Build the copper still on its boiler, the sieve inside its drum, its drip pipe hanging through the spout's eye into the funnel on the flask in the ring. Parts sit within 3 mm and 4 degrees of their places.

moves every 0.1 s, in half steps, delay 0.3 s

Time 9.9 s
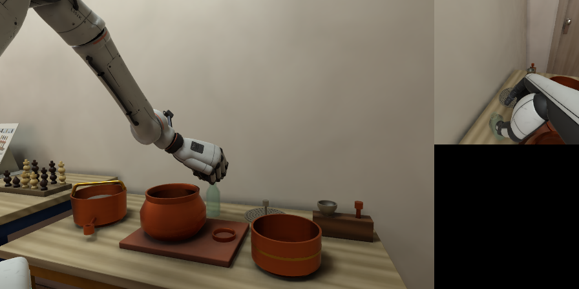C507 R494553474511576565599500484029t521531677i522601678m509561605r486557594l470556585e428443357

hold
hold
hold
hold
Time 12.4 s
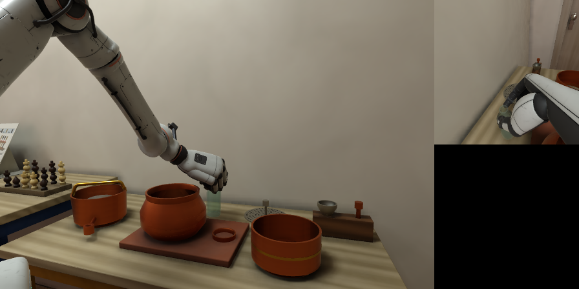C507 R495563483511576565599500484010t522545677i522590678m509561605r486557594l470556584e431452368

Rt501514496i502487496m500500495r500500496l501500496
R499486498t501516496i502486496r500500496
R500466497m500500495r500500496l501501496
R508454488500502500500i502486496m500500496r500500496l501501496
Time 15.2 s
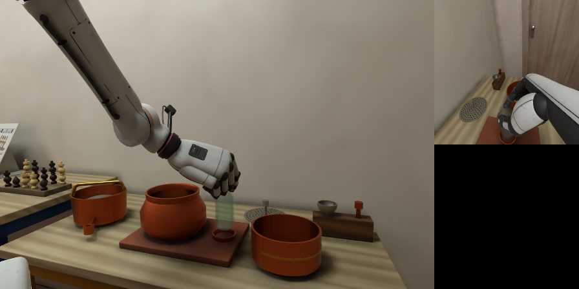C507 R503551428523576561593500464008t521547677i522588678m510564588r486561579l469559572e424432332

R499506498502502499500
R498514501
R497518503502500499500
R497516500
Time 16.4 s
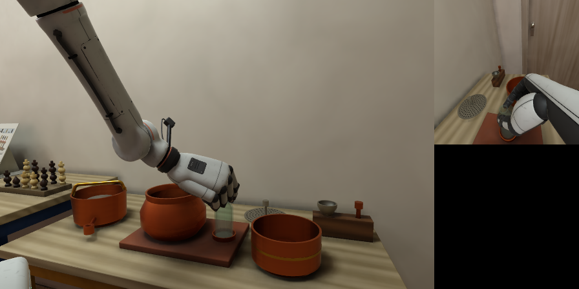C507 R503559428524575561593500463008t523547677i522588678m510564588r486561579l469559572e426435339

Rt500504499i500496499
Rt500499500i500501500
Rt500499500
Rt500499500i500502500
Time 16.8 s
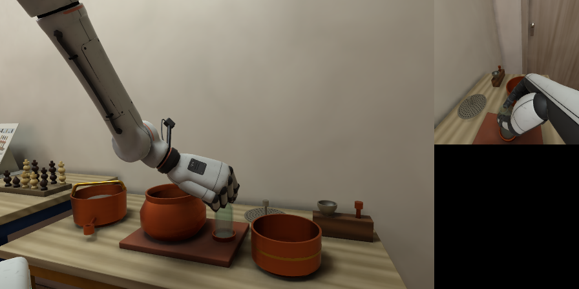C507 R503559428524575561593500463008t523546677i522588678m510564588r486561579l469559572e427435339

Rt500498500i500502500
Rt500493500i500506500m500499503r500499502l500499502
Rt500488500i500511500l500500504
Rt499490500i499508500m499500510r500497508l500499505
R499498498t499495500m499501510r500498506l500499505
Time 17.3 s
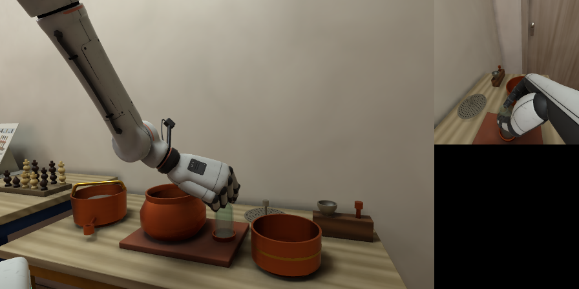C507 R503559428524575561593500463013t523543677i522591678m510564589r486561580l469559573e427435339

Rm500500509l501497507
Rm500500503r500500503l501497504
Rm500500503r500500503l501498504
Rm500500503r500500503l501500502
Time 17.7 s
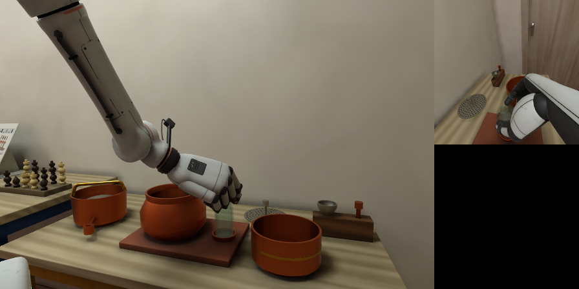C507 R503559428524575561593500463028t522533677i521601678m509563600r486558587l469557580e426435339

Rr500500503l501500502
Rm500500502r500500503
Rm500499502
R500494497t500498500i500502500r500499502
R497476487t500492500i500507500
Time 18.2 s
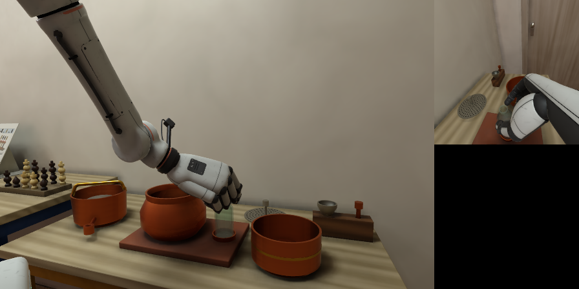C507 R503559428524575561593500463028t522533677i521601678m509562604r486558592l470555584e426435339

R492456478502502499500t500487500i500513500
R490440479502504499500t500489500
R495438485501506502500
R512452495501506502500
R533472501502506499500
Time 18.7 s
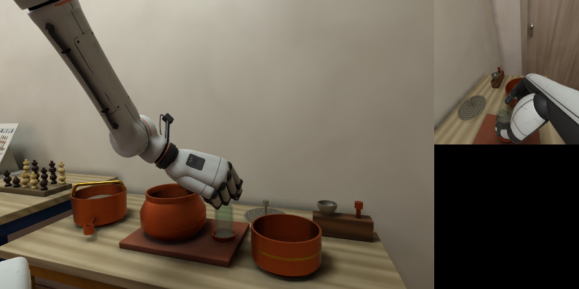C507 R502554426525575561593499463038t522526677i521608678m509561605r486557594l470555584e424433334

R558494506502508499500
R582504509503512497500
R596514510503514497500
R597518509503516497500
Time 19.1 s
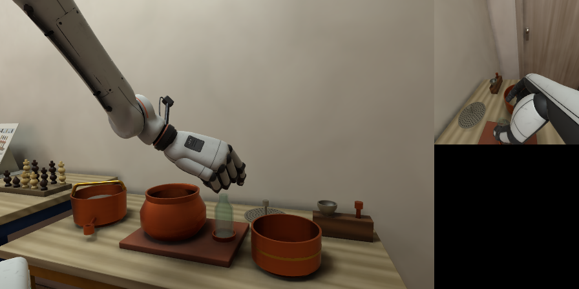C507 R505544425528574561591500459047t522519677i521614678m509561605r486557594l470555584e421431327

R597520509505518496500
R598522511505518496500
R597524509505518496500
R597526509505518496500
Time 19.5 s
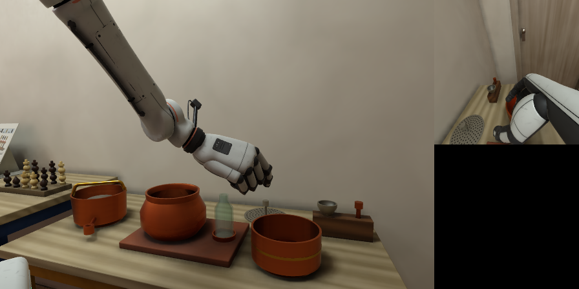C507 R524547427534573559587500450047t522519677i521614678m509561605r486557594l470555584e430435338

R597526509503516497500
R597524509502516496500
R594524509503514495500
R589524508505512496500
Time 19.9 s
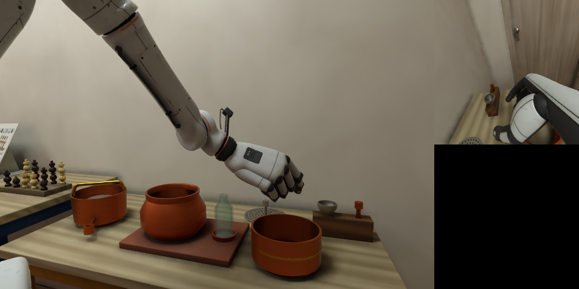C507 R546552430542571557580500440047t522519677i521614678m509561605r486557594l470555584e443443349

R572518507503510497500
R551510504
R525504502
hold
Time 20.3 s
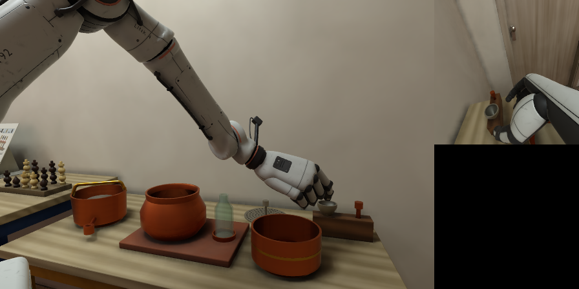C507 R569559433549569553573501432047t522519677i521614678m509561605r486557594l470555584e457456358

R499498498502502499500
R499498498
hold
hold
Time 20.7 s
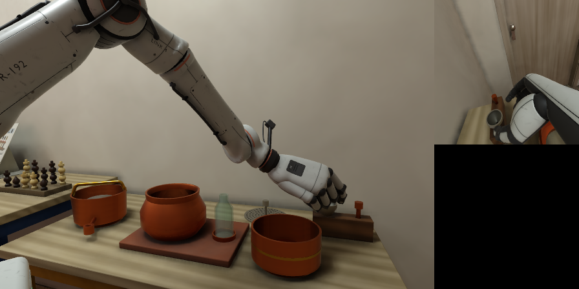C507 R574560433550569553572500431047t522519677i521614678m509561605r486557594l470555584e459459359

hold
R509512511t500504500i500498500
R520526523t500508499i500495500m500500497r500501497l500501498
R522532526t500503500i500499500m499500500r499500500l501500500
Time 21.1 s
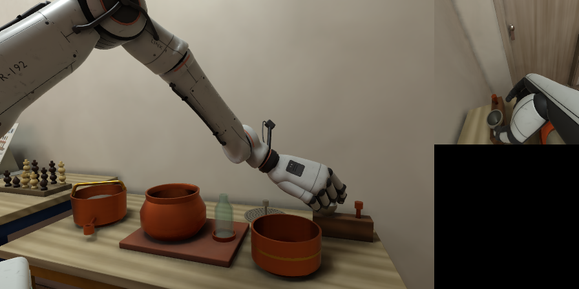C507 R574560433551568553572500430047t522519677i521614678m509561605r486557594l470555584e459459359

R518526521t500499500i500499500r500500501l500500501
R517522517m500500502
R516520515
R509512508
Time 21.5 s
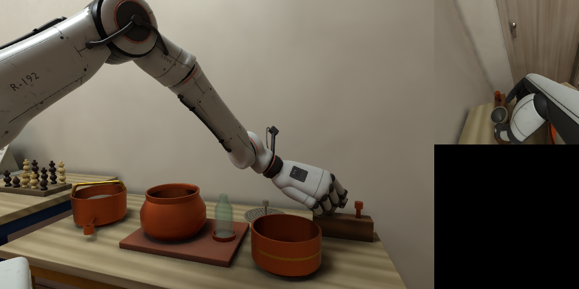C507 R579566439551568552572500430042t522524677i521611678m508561605r486557593l470555584e463466364

hold
R499496498
hold
Rt500504500i500497500
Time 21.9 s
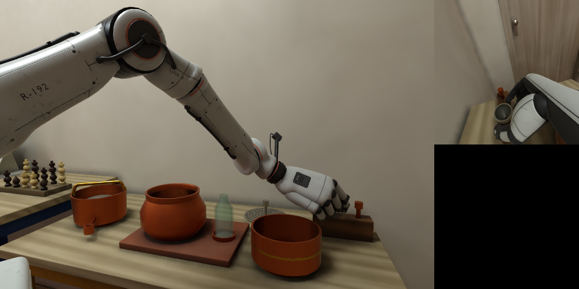C507 R581570441551568552572500430043t522522677i521611678m509561606r486557594l469555585e464470366

R500498497t500506500i500495500
Rt499506500i500495500
Rt499505500i500495500
Rt500505500i500495500
Rt500501500i500495500
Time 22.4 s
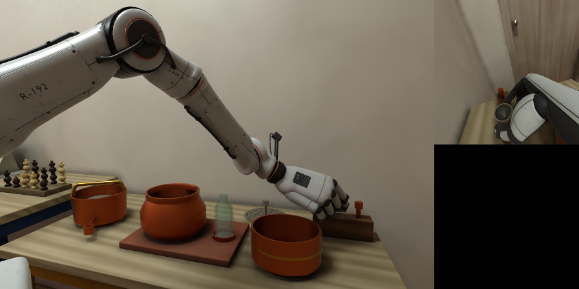C507 R581569441551568553572500430039t522525677i521608678m509561606r486557594l469555585e464470366

Ri500495500
Rt500505499i500496499m500500499r500500499l501500499
Rt501512498i501492498m500500496r500501496l501501497
Rt501518496i501487497m500499495r500500496l501501496
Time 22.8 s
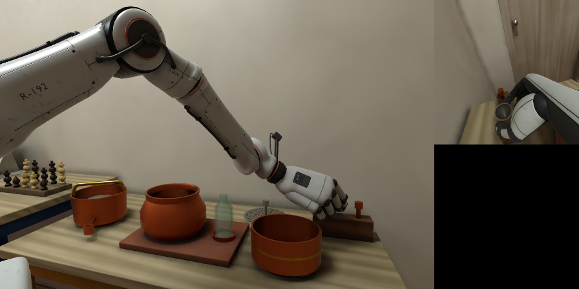C507 R581569441551568553572500430032t521529677i521603678m509561606r486557594l469555585e464470366

R499494498t501517497m500500495r500500496l501501496
R499476498i502486497m500500495r500500496l501501496
R499456498m500500495r500500496
R497448497m500500496r499501496l500500497
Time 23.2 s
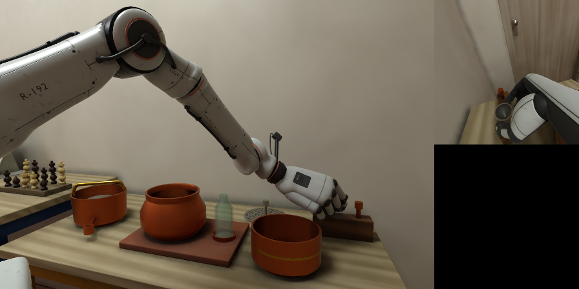C507 R581569441551568553572500430030t521531677i522602678m509561602r486558591l470556582e464470366

R493454495m500500496r499501496l500500497
R475458492500498500500m500500496r500501496l500501497
R451462489m500500496r500501496l500501497
R428464483500496500500
